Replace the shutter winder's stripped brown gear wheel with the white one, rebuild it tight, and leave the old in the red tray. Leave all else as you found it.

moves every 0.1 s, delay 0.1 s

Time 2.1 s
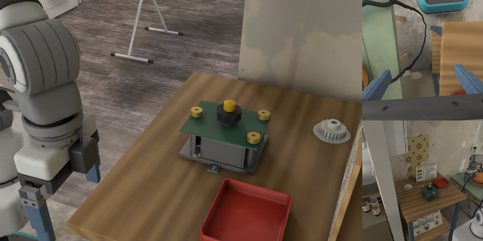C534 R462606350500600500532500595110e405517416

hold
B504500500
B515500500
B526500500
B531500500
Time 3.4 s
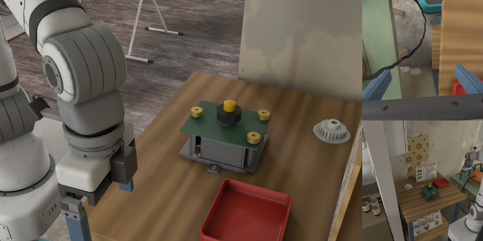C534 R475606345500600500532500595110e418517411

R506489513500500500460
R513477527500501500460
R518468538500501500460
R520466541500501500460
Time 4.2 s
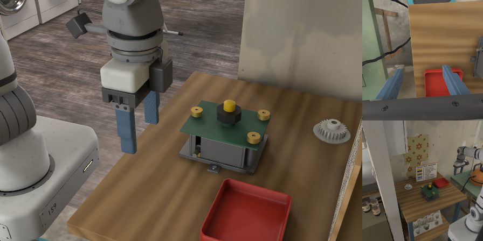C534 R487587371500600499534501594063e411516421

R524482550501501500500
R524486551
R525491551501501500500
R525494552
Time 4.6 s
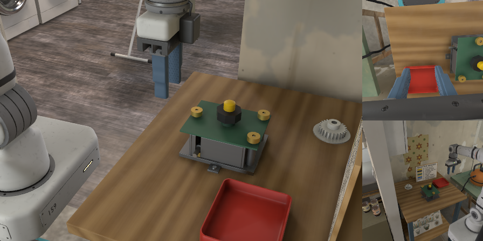C534 R497579394500600499536501593042e410516423

R525495553501502500500
R525495553
R526496553
R525497552500501499500
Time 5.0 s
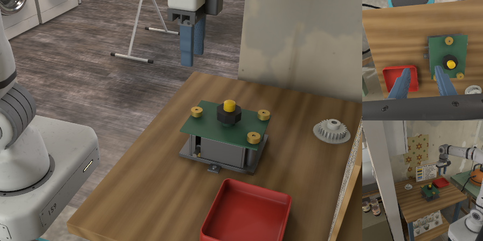C534 R506577413500600500537501593042e414516423

R522497546
R518497537501501500500
R511499521
hold
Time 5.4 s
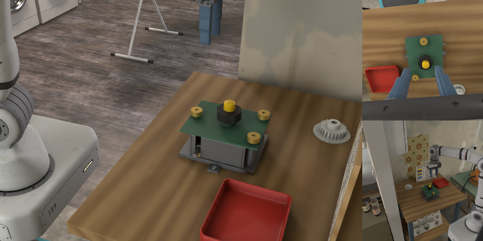C534 R515576431500600499538501592042e422517425

hold
hold
R507517497
R514534493
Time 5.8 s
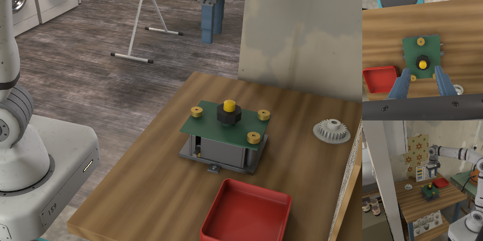C534 R515576431500600500538500592042e423517426

R519546490
R519548490
R517543491500499499500
R514535493
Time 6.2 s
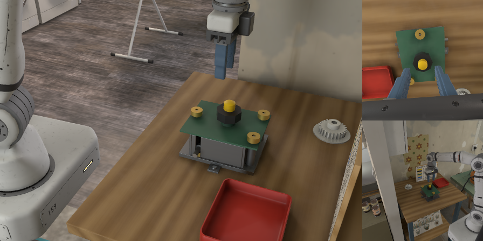C534 R523595428500600500538500592042e431519425

R508520495
hold
R500500500
hold
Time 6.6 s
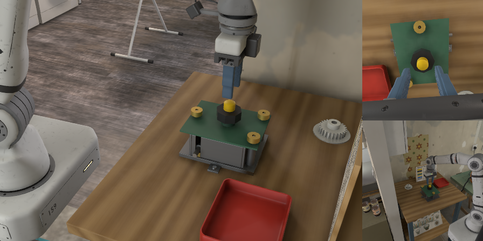C534 R526603426500600500538500593042e436520425

R500502500
R499512500
R499522500
R500524500
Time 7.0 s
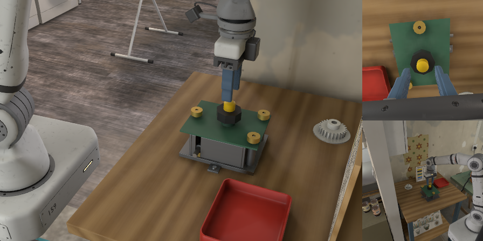C534 R525606426500600500538500593042e437520425

R500519500
R499510500
hold
hold
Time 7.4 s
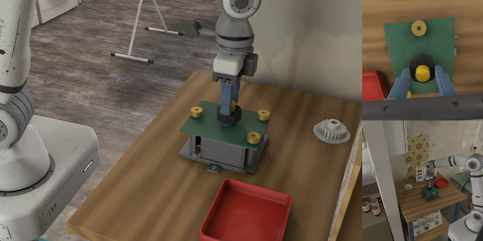C534 R526613426500600500538500593042e439521425

hold
R500500500500500500460
R500500500500500500460
R500500500500500500460
R500499500500500500462
hold
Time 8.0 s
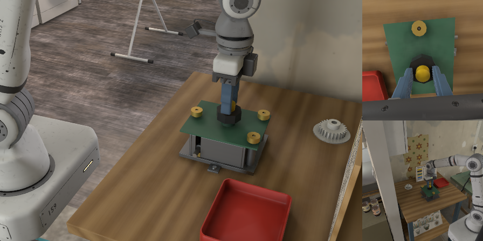C534 R526613426500600500538500593024e439521425

hold
hold
R500495500
R500489500
R500483500
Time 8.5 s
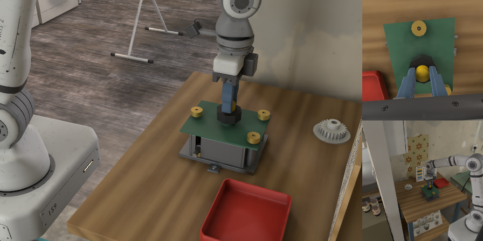C534 R526613426500600500538500593023e439521425

R499480502500500500500
R493484515
R485486529
R478494541
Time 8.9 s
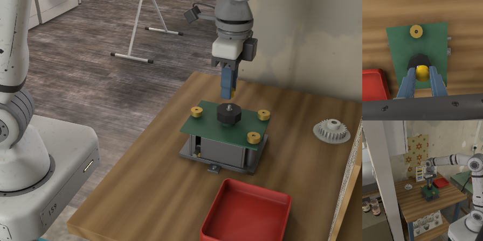C534 R524605430500600500538500593023e436520425

R477504546
R476512548
R476515547
R477521544
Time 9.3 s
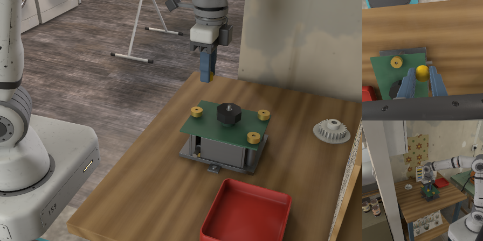C534 R514607449500600500538500593023e429518429

R479527540
R484537530
R490546519
R495549509
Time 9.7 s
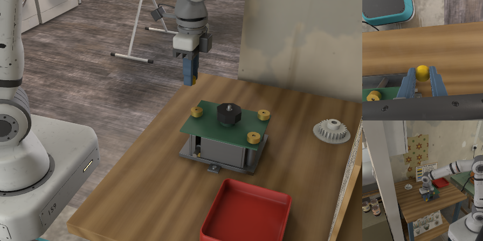C534 R506620464500600500538500593023e429518433

R498545504
R499533501
R500522500
R500510500
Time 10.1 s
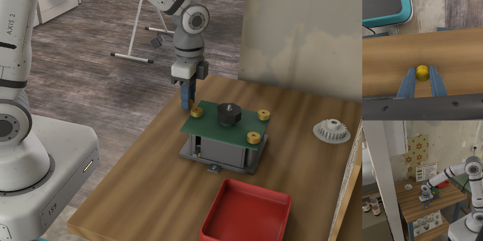C534 R505637466500600500538500593023e437521437

hold
hold
R500500500
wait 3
R500500500500500500540
R500500500500500500540
R500500500500500500540
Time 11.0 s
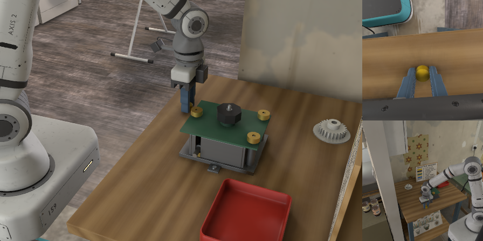C534 R505638466500600500538500593023e439522438

R500500500500500500534
hold
hold
hold
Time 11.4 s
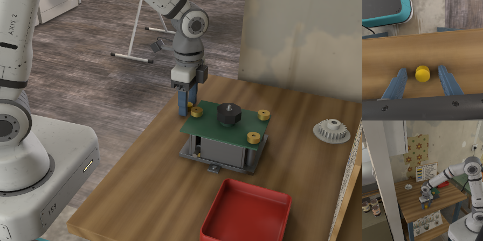C534 R505638466500600500538500593063e439522438

hold
R500496500
R500486500
R501474500500501500500
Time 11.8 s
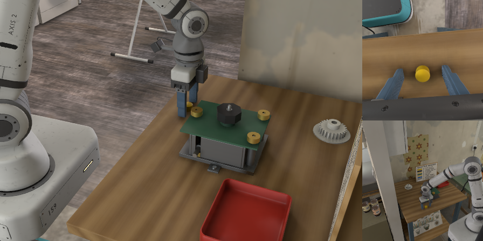C534 R505638466500600500538500593066e438522438

R500460500500505500500
R501452497500508500500
R504451492500509500500
R510457483500510500500
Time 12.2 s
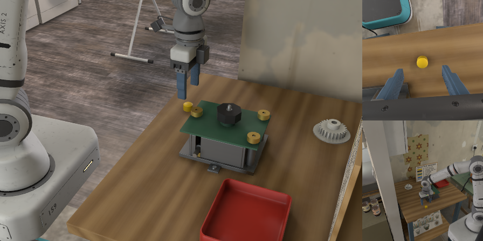C534 R505623465500600500543500590066e431519434

R516467471500510500500
R520477460499509500500
R523485455499509500500
R524491455500509500500
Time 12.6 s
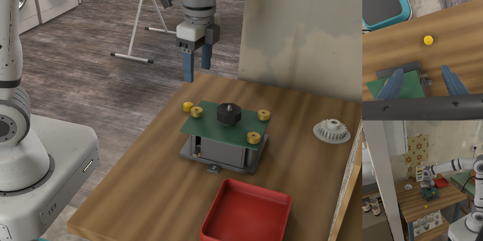C534 R512607452500600500557500582066e428518430

R524496454500509500500
R523502455500509500500
R521511458499510500500
R517521466499508500500
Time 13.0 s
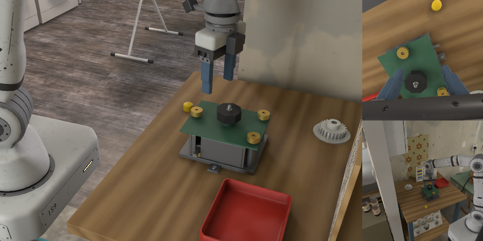C534 R521606435500600501566499575066e434519427

R509529482
R502528495
R499516501
hold
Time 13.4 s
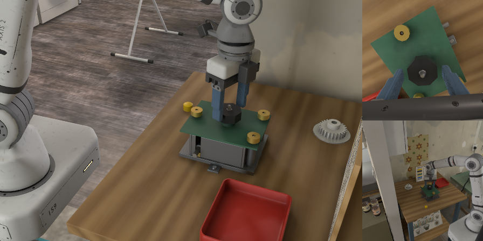C534 R526616426500600500571500570066e441522425

R500500500500501500500
hold
R500500500500500500500
R499499500500500500460
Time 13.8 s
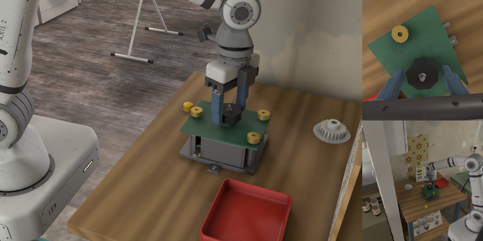C534 R526618426500600500572500570066e441522425

R499499500500500500460
R500500500500500500460
R500500500500500500460
R500500500500500500460
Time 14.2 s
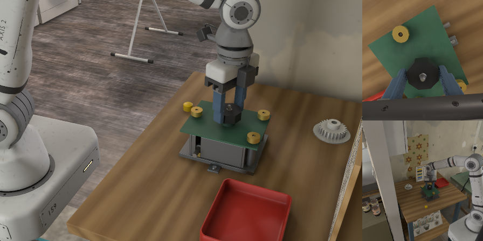C534 R526618426500600500572500570050e441522425

R500500500500500500490
R500491500500500500490
R500471500500500500490
R499459507
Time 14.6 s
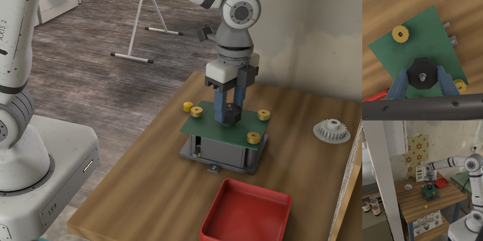C534 R526617426500600500572500570047e441522425

R498467523
R498485538
R498501547
R496511550
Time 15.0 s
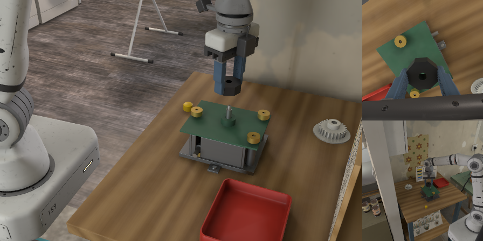C534 R525604434500600500572500570047e437520427

R496517550
R496519549
R496521547
R497522547
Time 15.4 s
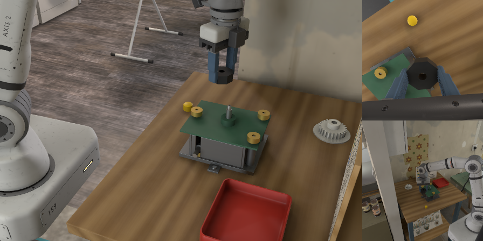C534 R523610455500600499572501570047e439521433

R497523547
R497525546
R496527544
R497530539
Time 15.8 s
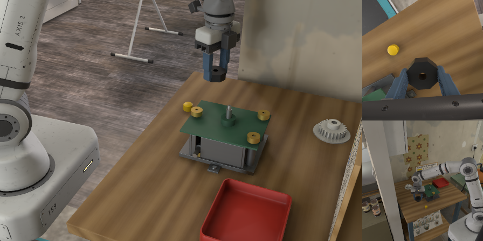C534 R522620475500600500572501570047e445525441

R498534527
R499534515
R499527505
R499517501
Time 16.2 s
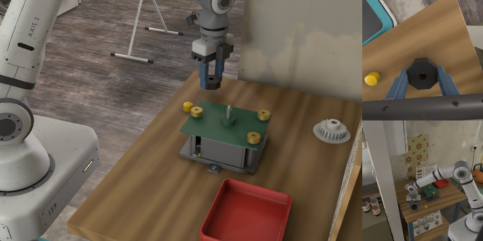C534 R521634487500600500572500570047e451529449

R500507500
hold
hold
R500500500
hold
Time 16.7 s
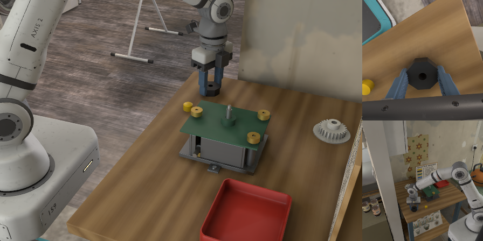C534 R521638488500600500572500570047e452530450

hold
hold
R500500500500500500519
hold
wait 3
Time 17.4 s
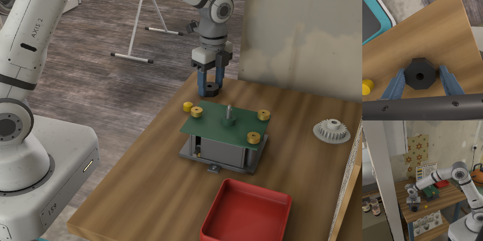C534 R521638488500600500572500570061e452530450

hold
R500497500
R500488500500501500500
R499477497500504500500
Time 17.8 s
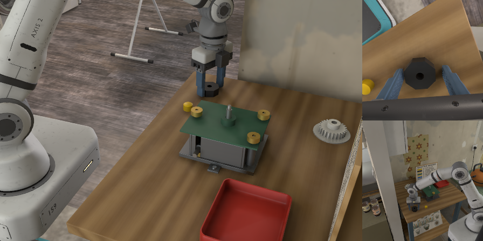C534 R521637487500600500572500570066e452530450

R498466489500514500500
R495461479500524500500
R493463468500529500500
R491469461500530500500
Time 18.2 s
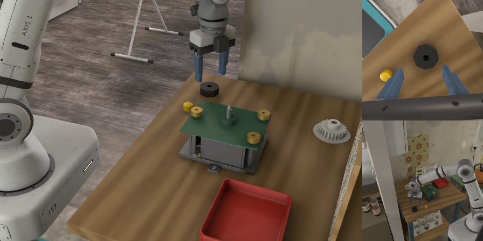C534 R520623481500600500586500550066e446526445

R491474457499530500500
R490477456499529500500
R490481455500529500500
R489484453500529500500
